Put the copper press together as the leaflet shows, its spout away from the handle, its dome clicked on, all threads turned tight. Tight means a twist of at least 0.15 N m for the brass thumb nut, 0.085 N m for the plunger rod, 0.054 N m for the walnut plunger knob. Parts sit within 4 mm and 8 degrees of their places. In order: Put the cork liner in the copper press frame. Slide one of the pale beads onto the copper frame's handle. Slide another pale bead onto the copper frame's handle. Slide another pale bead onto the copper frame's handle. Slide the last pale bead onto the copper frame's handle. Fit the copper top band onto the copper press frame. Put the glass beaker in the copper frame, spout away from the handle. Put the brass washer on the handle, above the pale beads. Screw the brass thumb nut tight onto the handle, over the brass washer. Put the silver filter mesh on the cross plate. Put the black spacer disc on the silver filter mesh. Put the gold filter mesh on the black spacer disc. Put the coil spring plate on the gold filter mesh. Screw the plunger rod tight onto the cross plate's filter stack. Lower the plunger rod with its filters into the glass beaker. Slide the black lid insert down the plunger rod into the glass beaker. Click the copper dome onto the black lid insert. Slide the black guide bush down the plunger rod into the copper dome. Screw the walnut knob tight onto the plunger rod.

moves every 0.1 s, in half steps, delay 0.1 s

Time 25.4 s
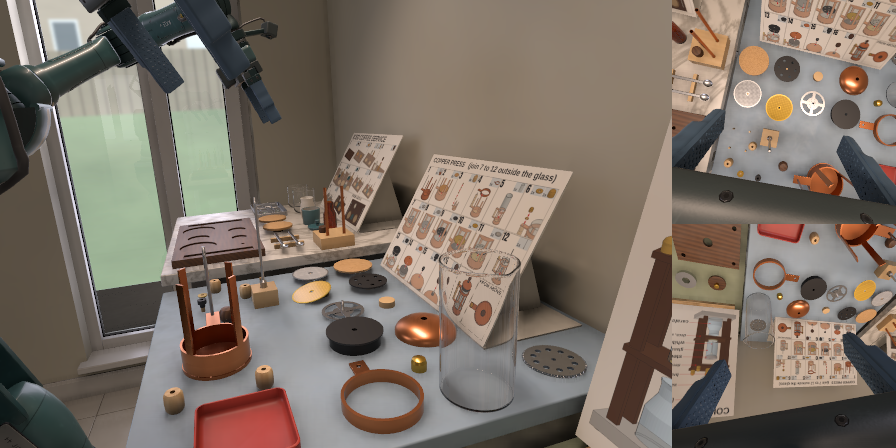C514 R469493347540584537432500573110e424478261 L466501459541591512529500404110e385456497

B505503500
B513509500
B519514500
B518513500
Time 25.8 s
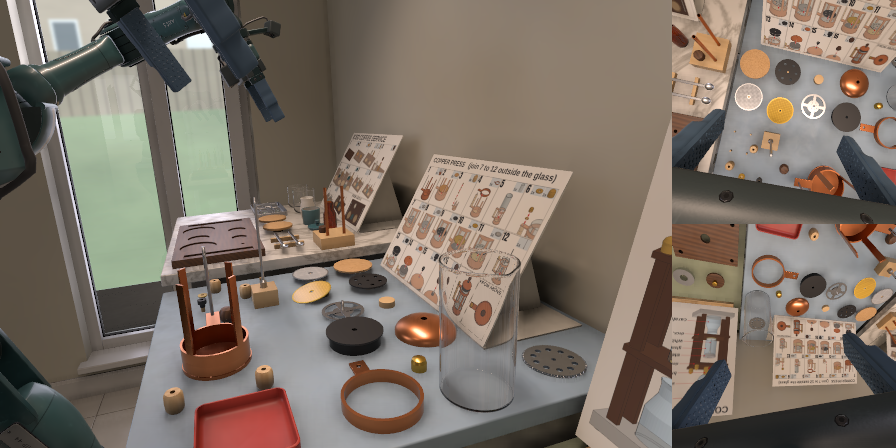C514 R473493352540584537432500573110e427478266 L471501465540591512529500404110e388456501

hold
hold
hold
hold
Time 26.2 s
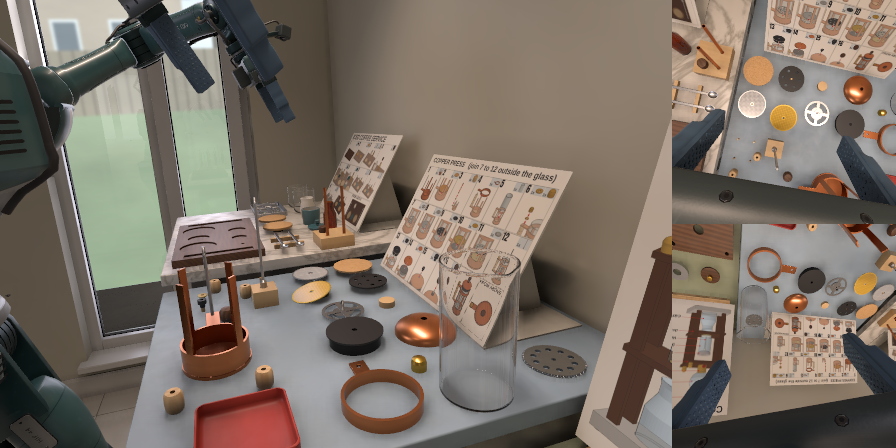C514 R474493353540584537432500573110e429478268 L471501465541591512529500404110e390456504

hold
hold
hold
L507520507500496500500
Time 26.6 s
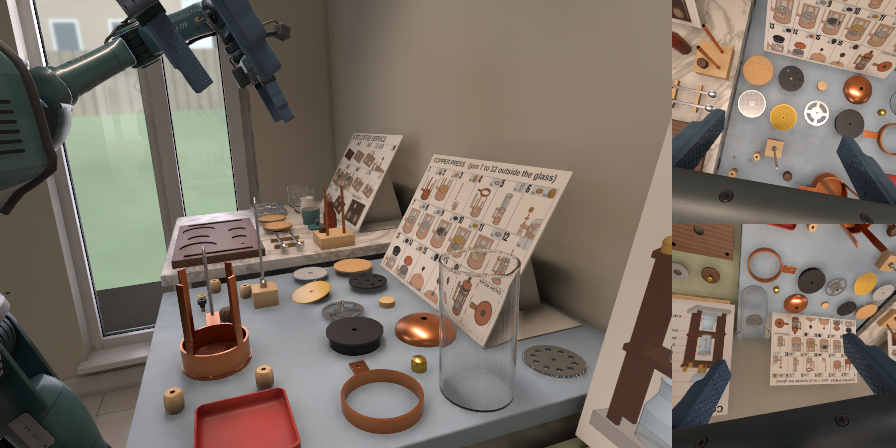C514 R474493353540584537432500573110e429478268 L472501465541591512529500404110e390456504

L518544519499492501500
L530566530497488503500
L535582535498484504500
L538588538497482503500
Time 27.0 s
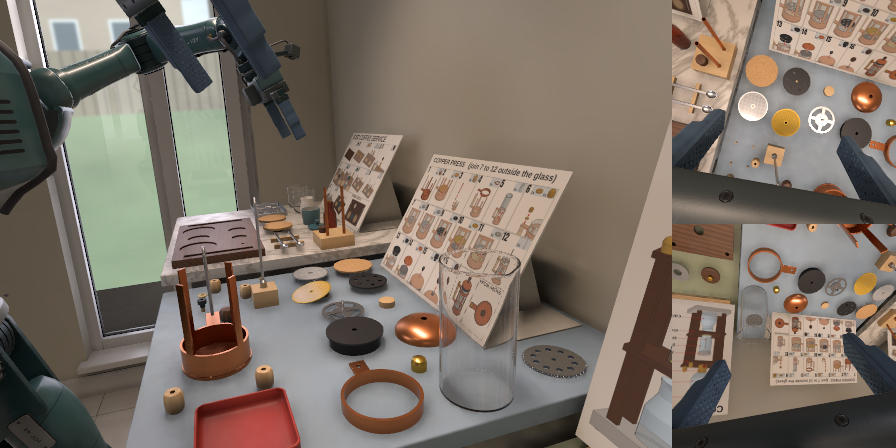C514 R474493353540584537432500573110e429478268 L477514471537592514537500407110e394462504

L538590538497482503500
L538590538499482501500e533534491
L538590538499484501500e535534487
L539588537499484501500
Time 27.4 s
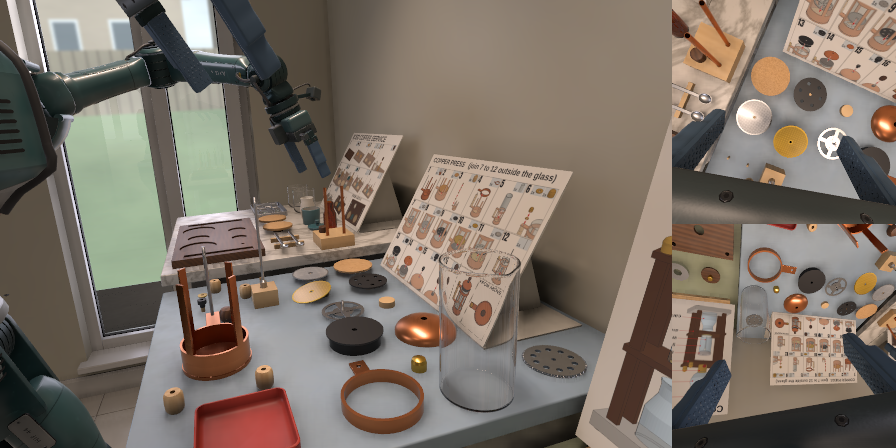C514 R474493353540584537432500573110e429478268 L487537481533593518550499414110e401470502

L538590538500482503500
L538590538500482503500
L539590537499482501500
L539592537500482500500
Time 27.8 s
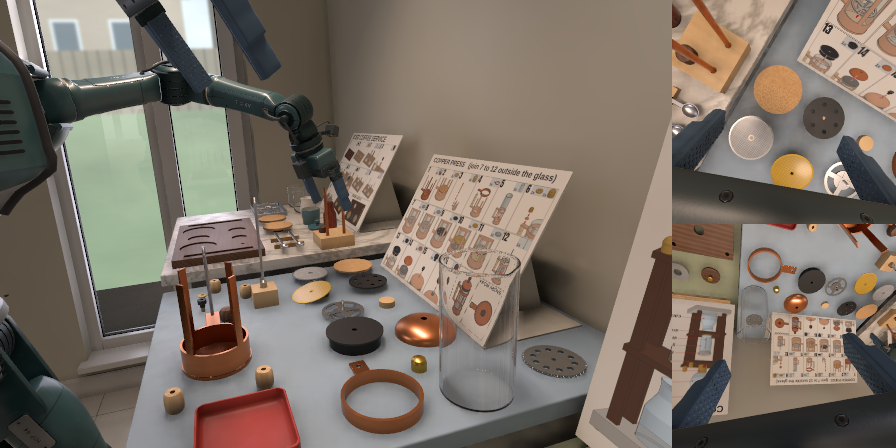C514 R474493353540584537432500573110e429478268 L494554488528594521561499420110e410481498

L538592536500482500500
L535590533500482500500
L531588528500484500500
L522570521500488500500
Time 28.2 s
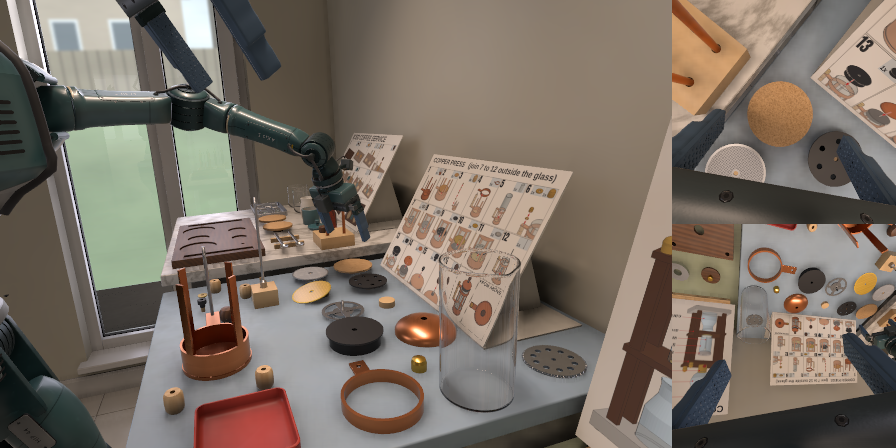C514 R474493353540584537432500573110e429478268 L502576496523594524571500430110e419496488

L512548510500490500500
L506524503
hold
hold
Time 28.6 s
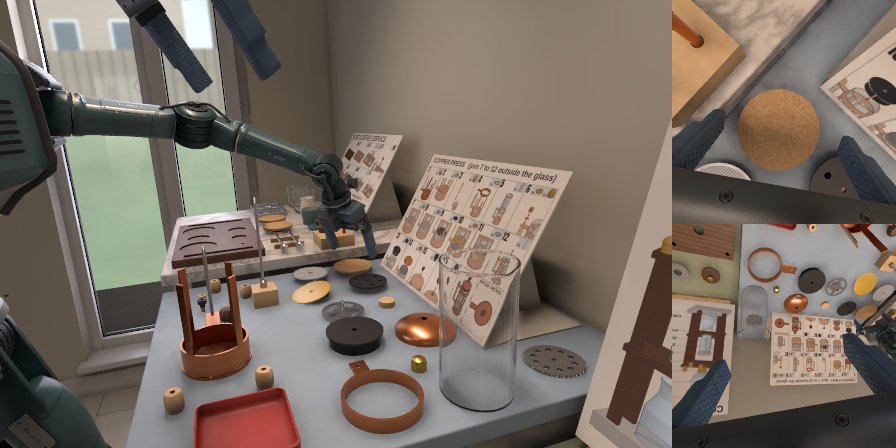C514 R474493353540584537432500573110e429478268 L503581497523594525574500432110e421501484

hold
L500512503
L500524506
L501530504
L501532501
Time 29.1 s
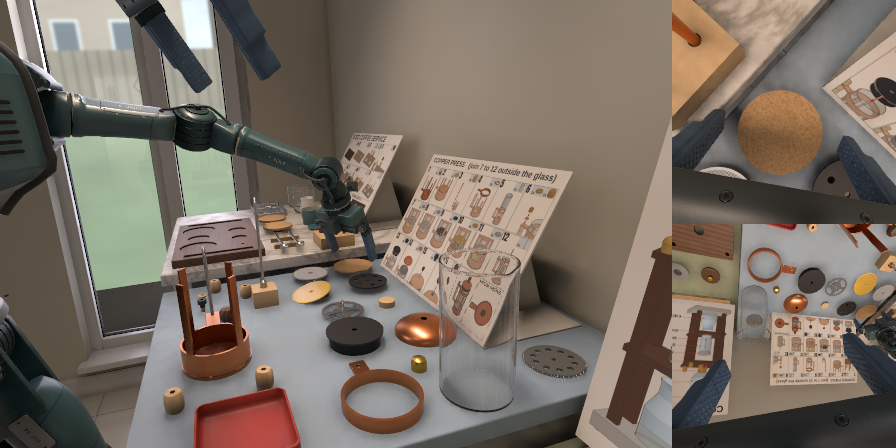C514 R473493353540584537432500573110e429478268 L503583497522594526574501433110e421504482

L501542501
L501548501496502498481
L500548500
L501546499
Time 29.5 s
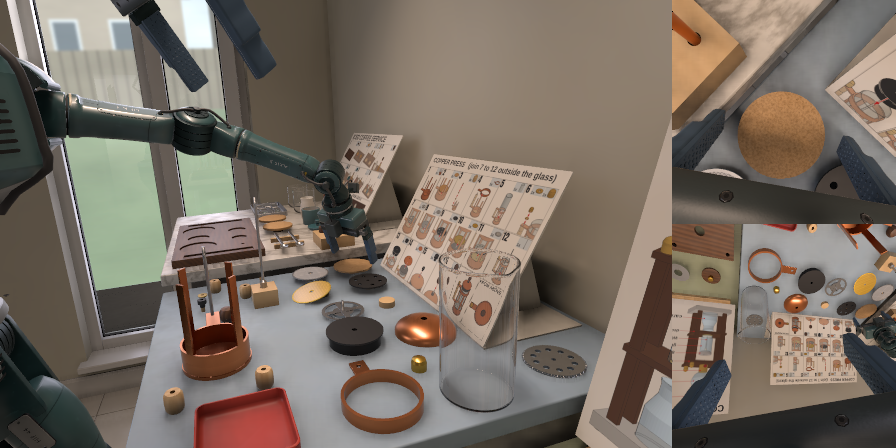C514 R473493352540584537432500573110e429478268 L502584498520593531575506434104e423505479

hold
L507534496
L503480500494508497500
L496458496497518506500
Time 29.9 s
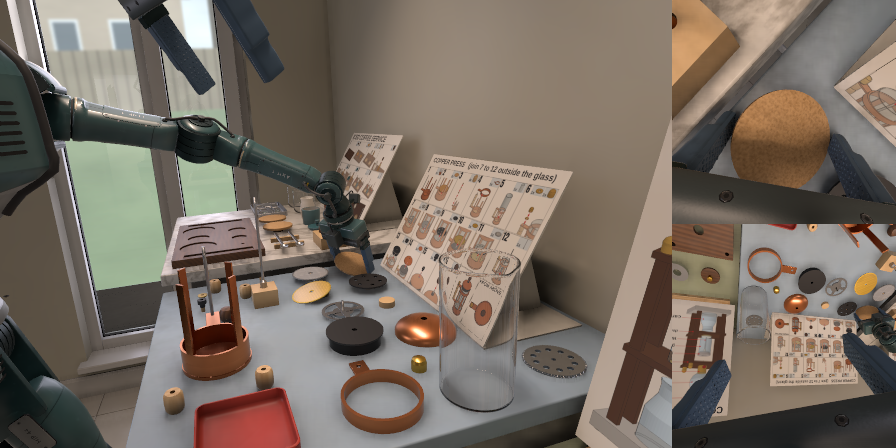C514 R474493353539584537432500573110e429478268 L503590498521594526574502432091e422507480

L493456487498536518500
L485462475500552530500
L477464464500562533500
L472468455499564534500
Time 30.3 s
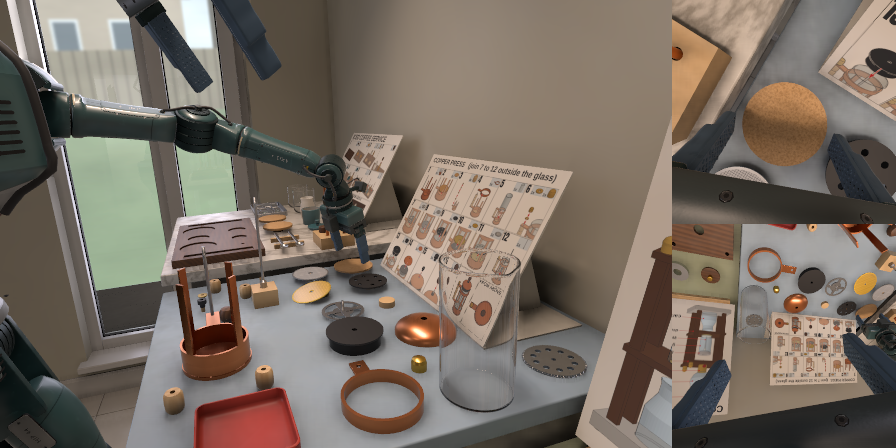C514 R474493353540584537432500573110e429478268 L500580493512597520543513410091e422501482

L471474453494562532500
L469476452492564532500
L469476452490564531500
L469476452487564531500
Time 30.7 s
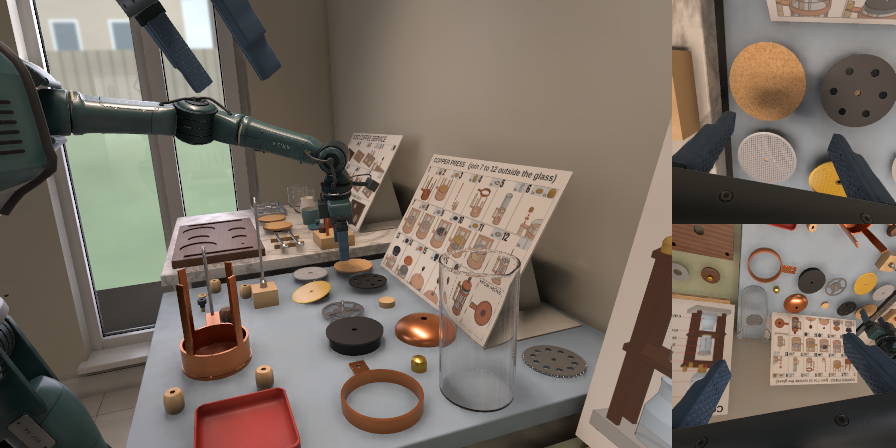C514 R474493353540584537432500573110e429478268 L494575484498599513499513401091e423498480

L469478452483564529500
L471478453482562528500
L471476451479564525500
L469476452476564524500
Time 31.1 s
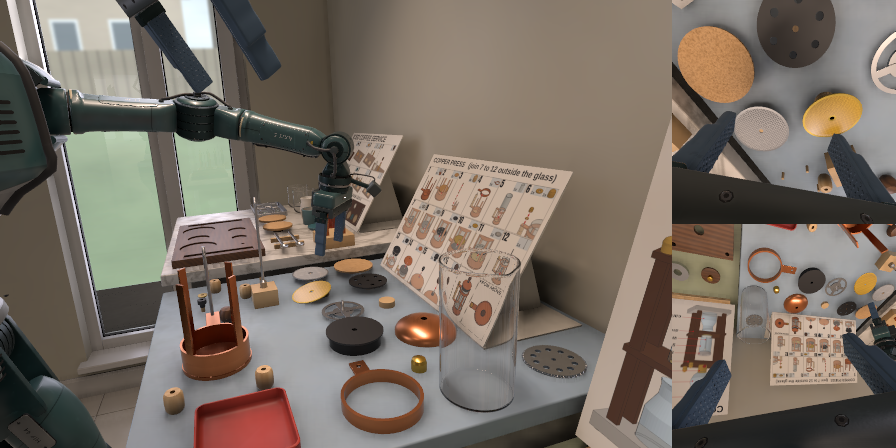C514 R474493353540584537432500573110e429478268 L487569472480598505447493416091e425497477

L468476453475562523500
L468476451472562523500
L471476451469560523500
L471476451467560520500
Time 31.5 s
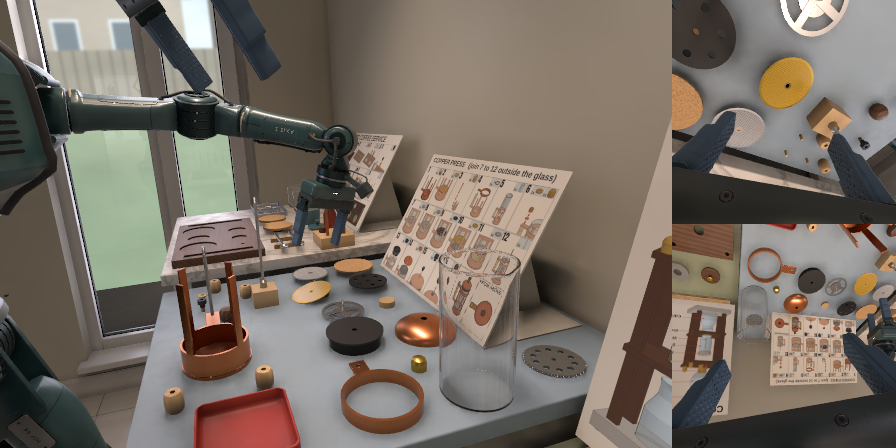C514 R474493353540584537432500573110e429478268 L480563461465594498418468452091e427497474

L469476452465560518500
L469476452462558518500
L469476452460556518500
L471474453457554515500
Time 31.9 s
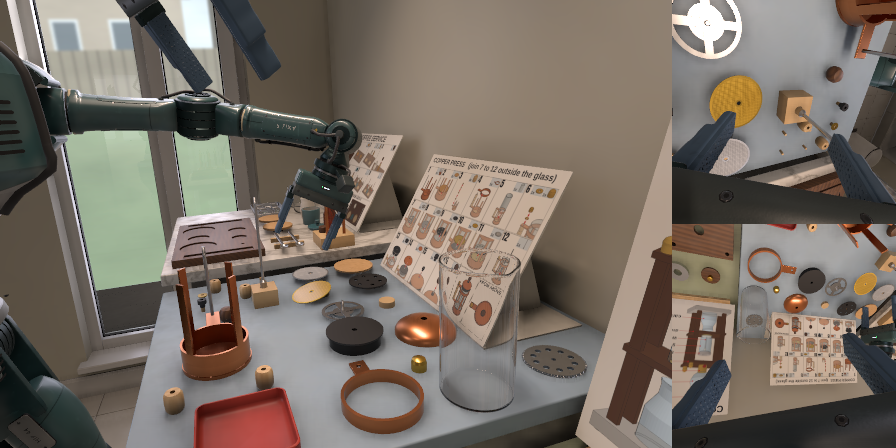C514 R474493353540584537432500573110e429478268 L474558451450586491413450503091e428498470

L469474452456554514500e505498485
L471474451453552514500
L472474452451550512500
L471474453450548511500e508492482
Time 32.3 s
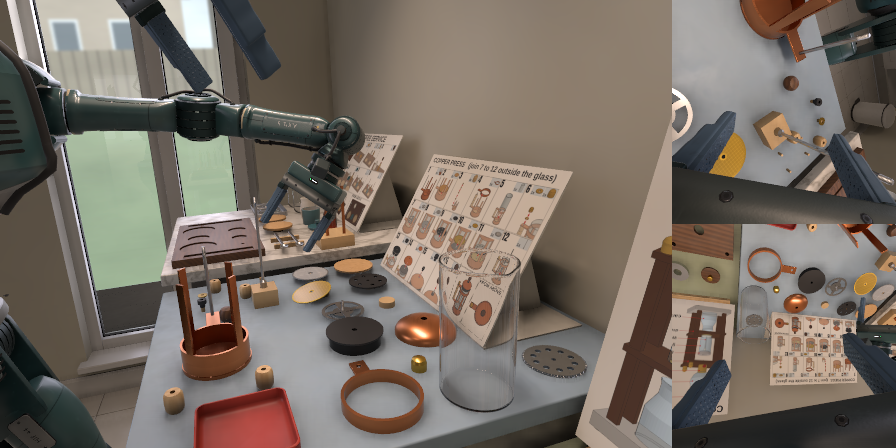C514 R474493353540584537432500573110e429478268 L467552440438577484429453553091e430498466

L471474453449546512500e508478476
L471472453447546511500e513472469
L472474452444542508500e510468472
L474474456444538508500e507468472
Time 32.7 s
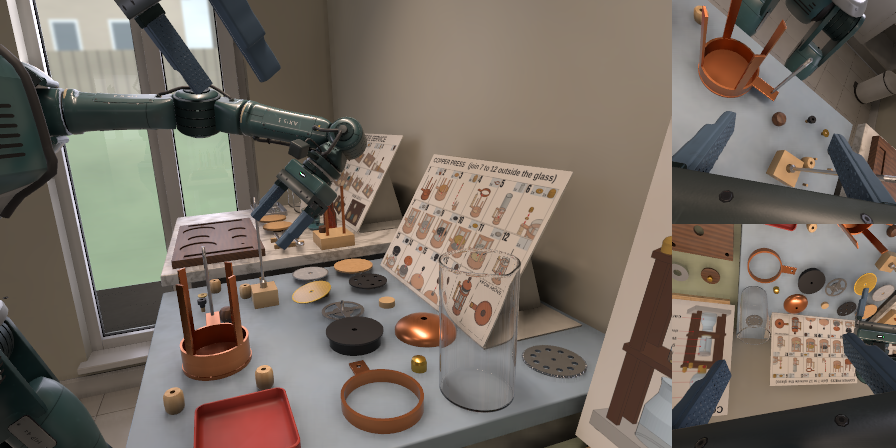C514 R474493353540584537432500573110e429477268 L461546430427565479456478587091e432492461

Re501502501 L477480466456530505500e507478472
Re500502500 L487486477469520504500e504482478
L493492487483510502500e502492487
Le500498497
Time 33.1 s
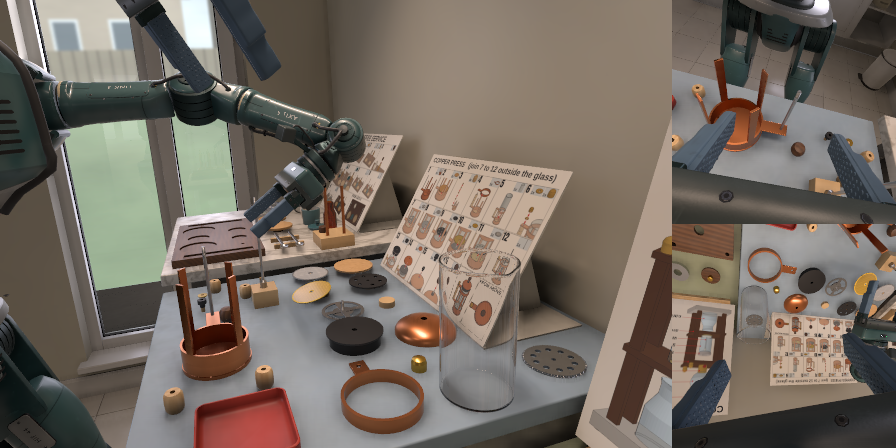C514 R474493353540584537432500573110e429478268 L458543424421557477472500596091e432488456

hold
hold
hold
hold
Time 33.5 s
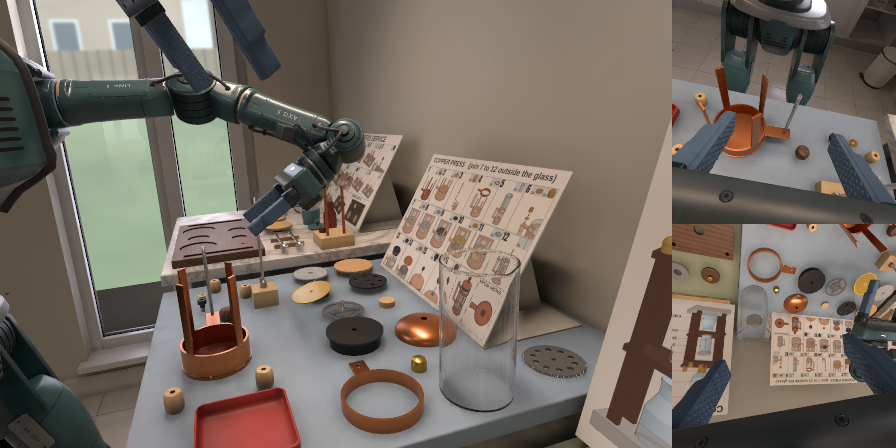C514 R474493353540584537432500573110e429477268 L458543424421557477472500596091e432488456

L505504509514492501500
L512510522531482498500e497500508
L518516532545472496500
L522520539554464494500
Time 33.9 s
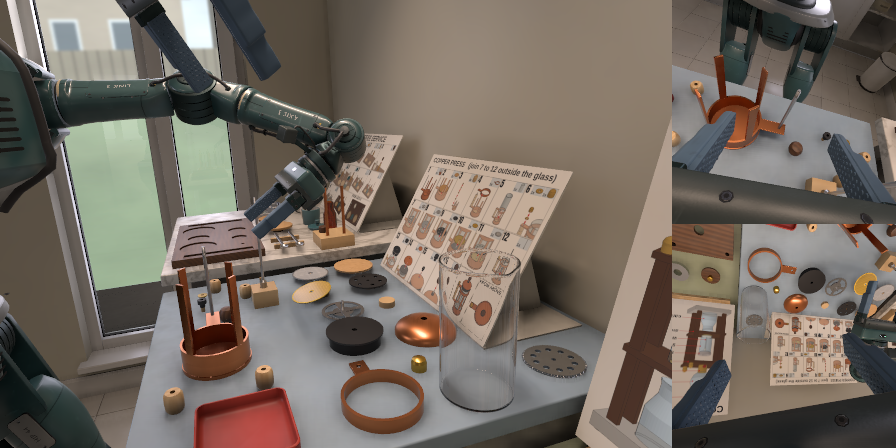C514 R474493353540584537432500573110e429477268 L459545427423561479463486592091e432488457

L526522544558460493500e497492508
L526522544558456493500e497496511
L526520544557454491500e496500517
L526520544556454490500
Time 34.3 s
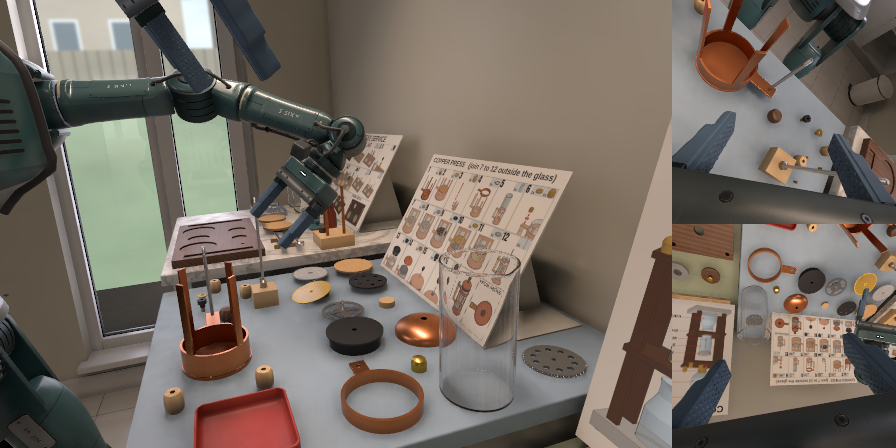C514 R474493353540584537432500573110e429477268 L465549436432572485437454562091e432487460

L526522544553452489500e497500511
L528520545551450488500e495498513
L526520544550450487500e494502517
L526520544549448485519
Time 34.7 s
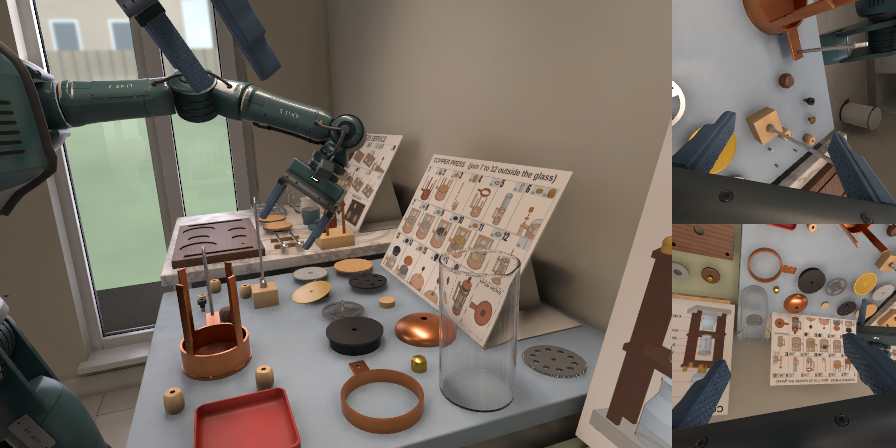C514 R474493353540584537432500573110e429478268 L471554447444583494417444507091e431487462

L526522544546446482500
L526520544545446481500e495494518
L526518544542444481500e495504521
L526520544541442479500e494504520
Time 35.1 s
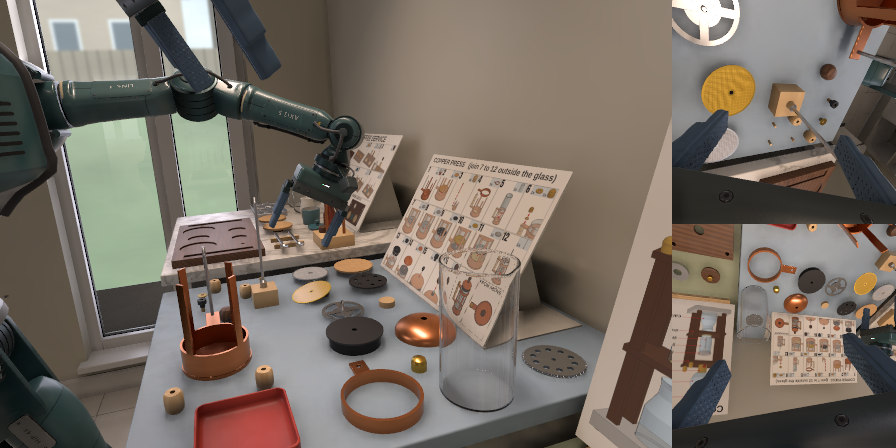C514 R474493353540584537432500573110e429477268 L476558456455589502417459462110e430487466

L528520545539442478500e494508520
L528520542535442476500e496506517
L526520544534440475500e495506518
L526518544532440473500e492508521
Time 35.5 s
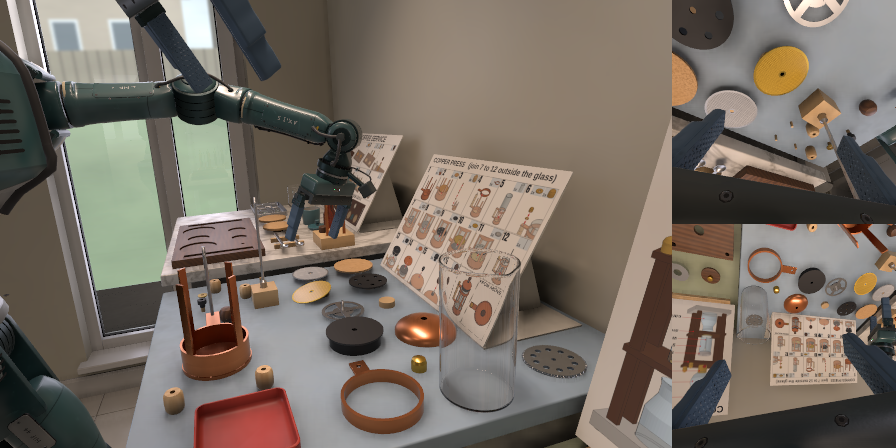C514 R474493353540584537432500573110e429477268 L482562465468594510440488421110e429489469

L526518544529440473500e494504514
L528518545527440470500e494500514
L528518545525440469500e494506517
L526518544524438467500e495510515
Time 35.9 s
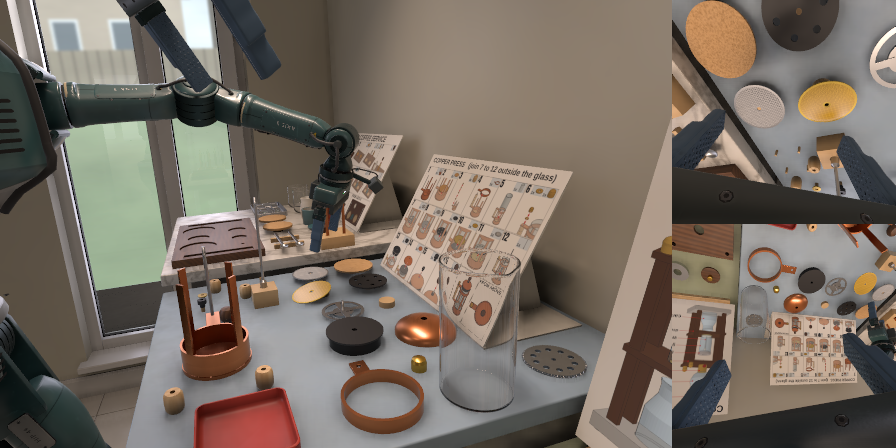C514 R474493353540584537432500573110e429478268 L488567475481596519482516403110e428490473

L528518542520438465500
L528518542517440465500
L526518544516440464500e495518513
L525520542514440462500
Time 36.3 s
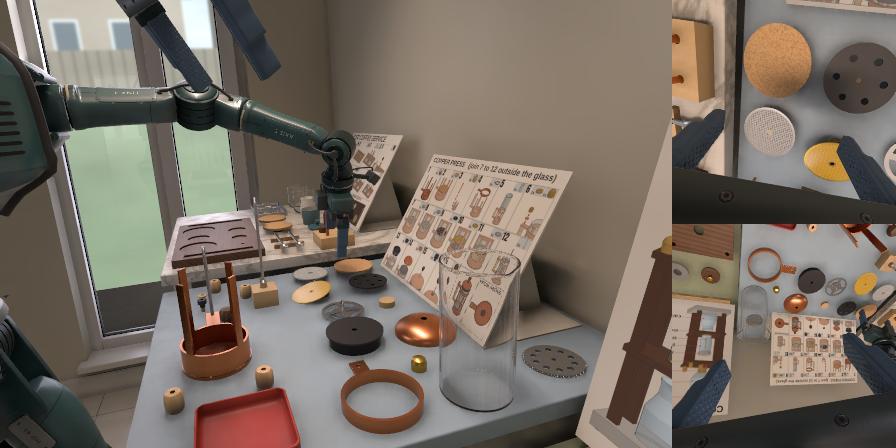C514 R474493353540584537432500573110e429478268 L495571486496596529539528412110e427493475

L527524541512440459500
L527524541510440458500
L524526538507440458500e494528508
L521530532506444459500
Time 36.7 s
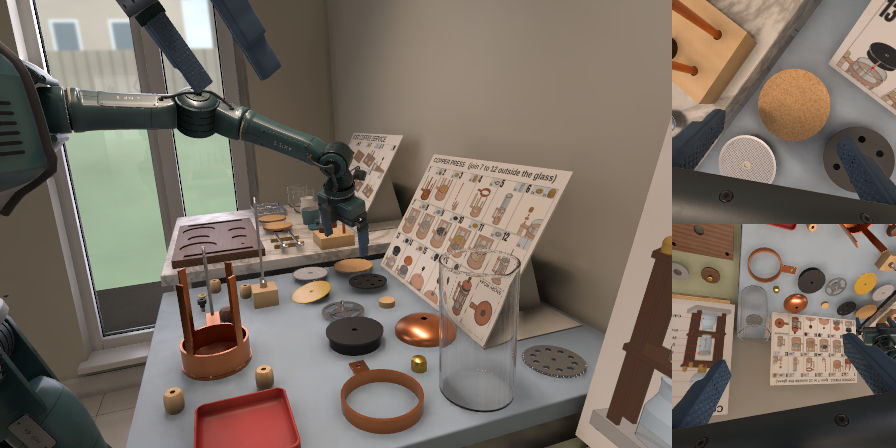C514 R474493353540584537432500573110e429478268 L500576495509592538580516442110e426497477

L515528522503456465500
L508520509501470475500
L503512503
L500504500500496497500
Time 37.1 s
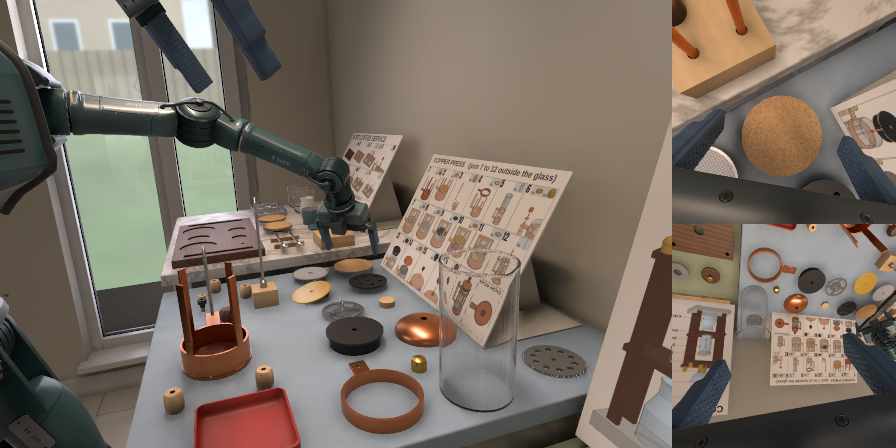C514 R474493353540584537432500573110e429478268 L502581498517589542593500463110e425501477

hold
hold
L500512500
L501522499
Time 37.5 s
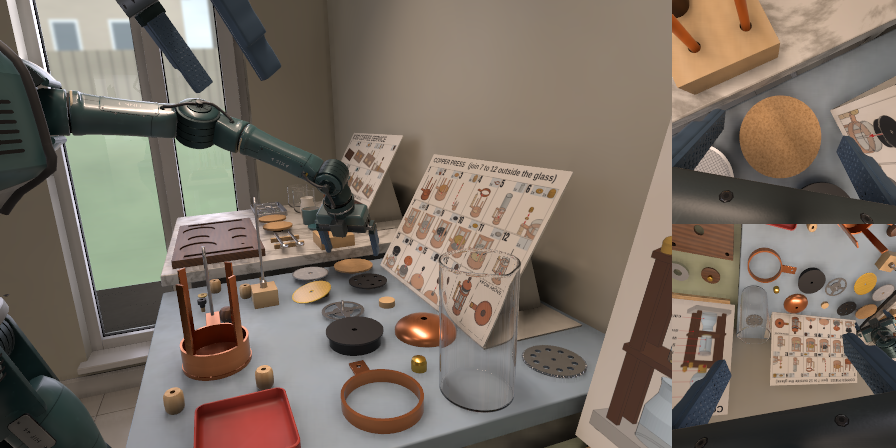C514 R474493353540584537432500573110e429478268 L502581498517589542593500463110e425501477

L501530499
L501530501
L503528500
L501522499
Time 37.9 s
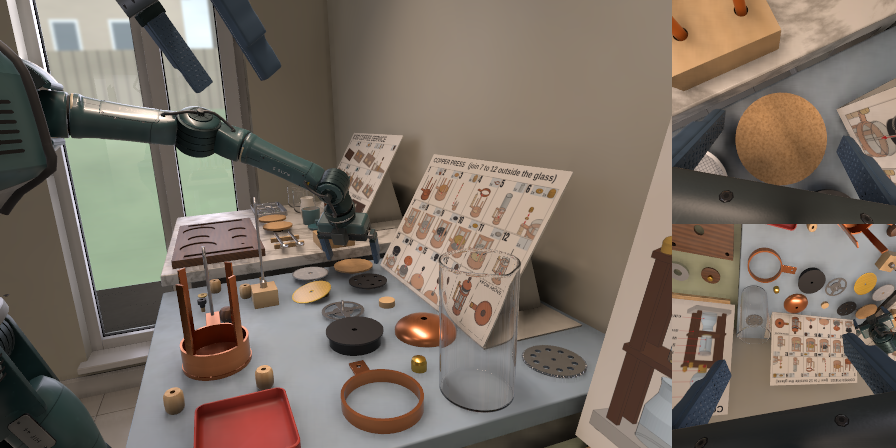C514 R474493353540584537432500573110e429478268 L503588498517589542593500463110e426507473

L500512500
hold
hold
L500500500500500500481
L500500500
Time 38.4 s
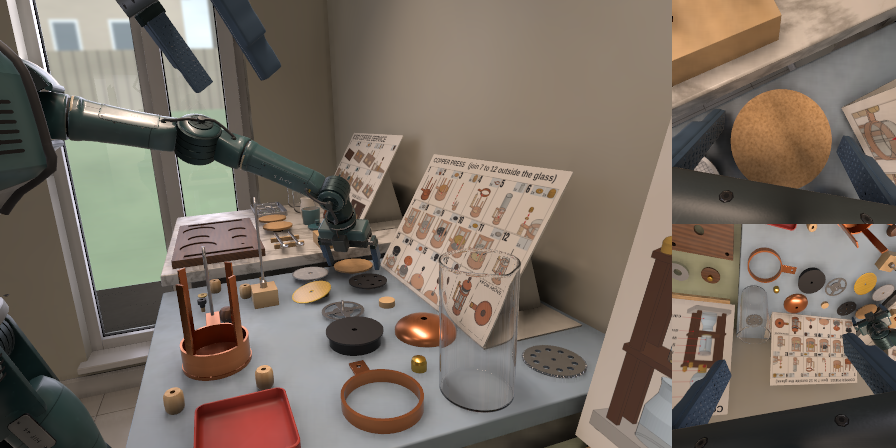C514 R474493353540584537432500573110e429478268 L502590498517589542593500463110e426508472

hold
hold
hold
L500500500500500500496
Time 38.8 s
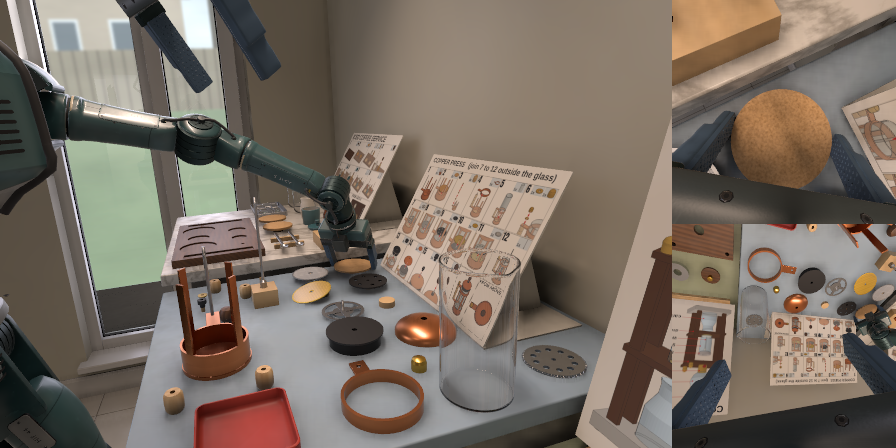C514 R474493353540584537432500573110e429478268 L502590498517589542593500463093e426508472

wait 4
L500482500500506503500
L499464499500514511500
L493456490499530525500
L487462480497546535500
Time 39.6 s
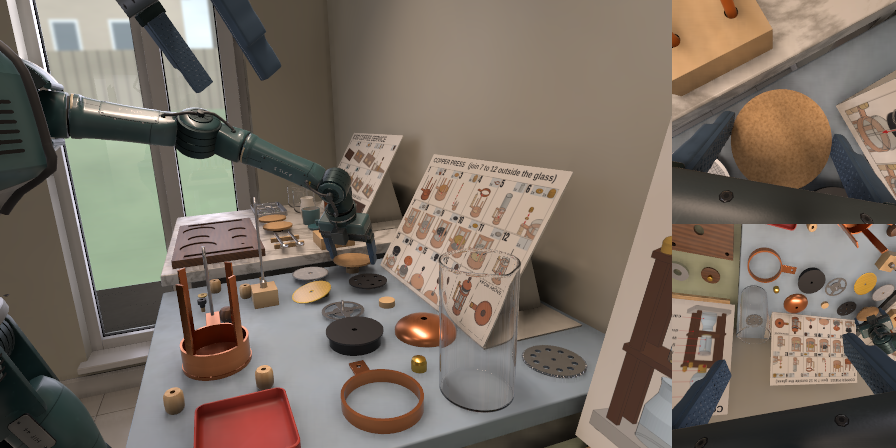C514 R474493353540584537432500573110e429478268 L502583496512591539585511448093e426504474

L479470471495554539500
L475474464494556541500
L473478459491558541500
L475478458488558538500
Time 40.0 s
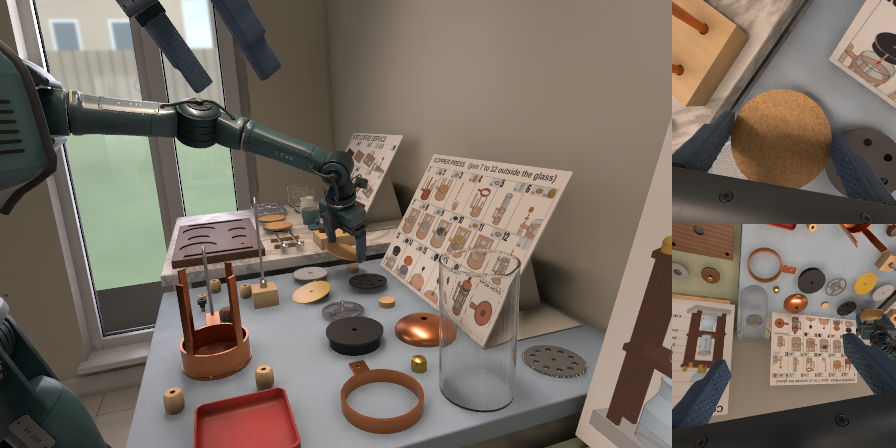C514 R474493353540584537432500573110e429478268 L497578489501594533555527421093e426499475

L475480458486558538500
L473480459484558536500
L472480458483558535500
L472480458482558533500
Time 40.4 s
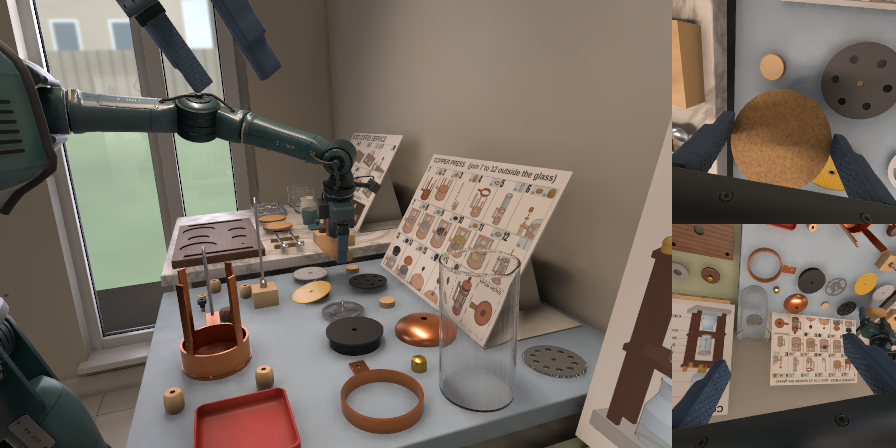C514 R474493353540584537432500573110e429478268 L491573480488596524507525403093e427497474

L474480456477558532500
L472480458476558530500
L472482458475560529500
L474482456473558527500
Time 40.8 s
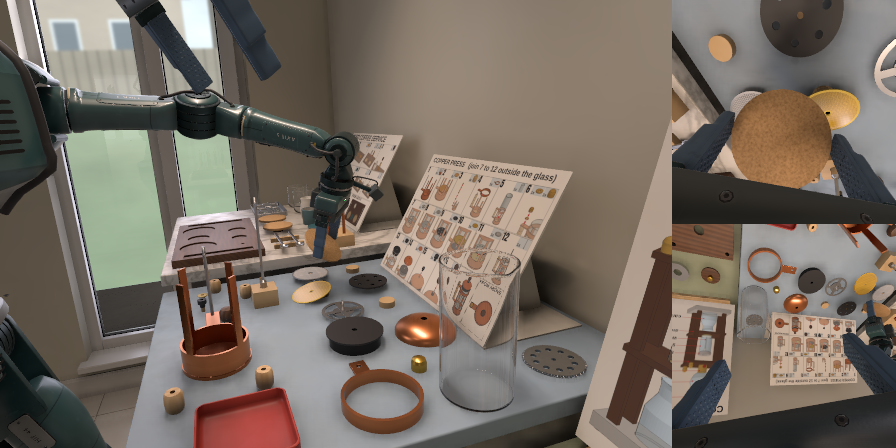C514 R474493353540584537432500573110e429478268 L485568469474595514455501411093e428496472

L474480456471558527500
L474480456469558526500
L473480459466556523500
L472480458464556523500
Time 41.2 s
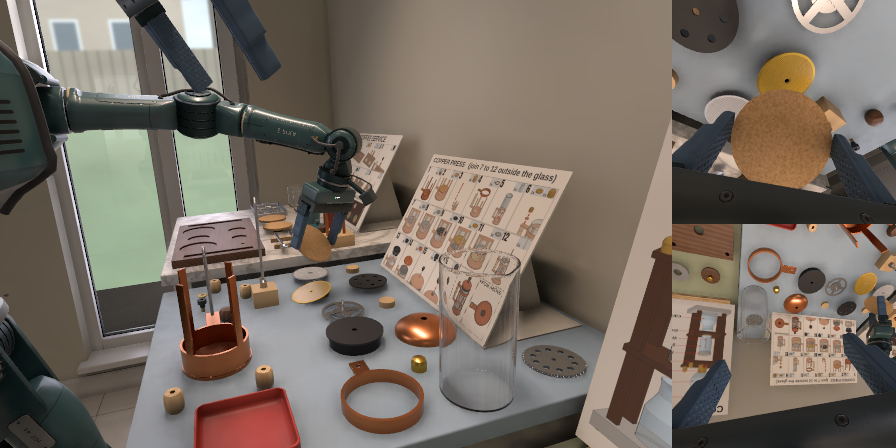C514 R474493353540584537432500573110e429478268 L479564460461592506425472441093e428496470

L474478456462556521500
L474478456461554520500
L474478456460554518500
L473480459458552517500
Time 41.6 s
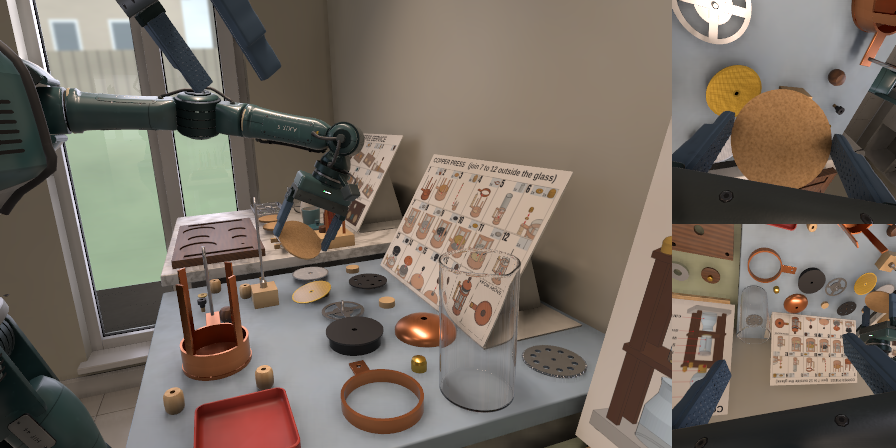C514 R474493353540584537432500573110e429478268 L474559452451587499415452481093e429496468

L474480456455552517500
L475478458454550515500
L475478458453548514500
L473478459451548512500
